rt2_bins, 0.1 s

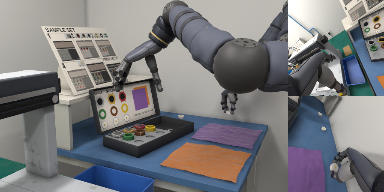R 139 -621 77, -9 -3 -100, 34 -94 -1, 24, tips 15 26 124, 24 64 126, 6 67 125, -10 42 56, -22 42 51. L 572 -88 285, 0 0 -100, -97 26 0, 96, tips 15 12 123, 21 -106 124, 4 -106 125, -13 -107 122, -28 -104 102. Base. Camera 584 754 432, -3 -98 -20, -100 3 0

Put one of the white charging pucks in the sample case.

0 141 140 131 129 128 141 231 128 128 128 128 128 128 128 128 128 128 128 128 128 128 128 128 128 128 128 128 128 0 128 128 128 128 128 128 128 128 128 128 128 128 128 128 128 128 128 128
